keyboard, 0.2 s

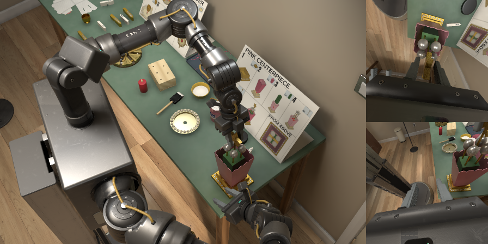R 54 1294 593, -55 56 62, 75 0 66, 45. L 107 1253 785, 14 97 -20, 82 0 57, 35. Base. Camera 1565, -5 82 57, 100 6 0

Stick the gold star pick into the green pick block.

L> x1
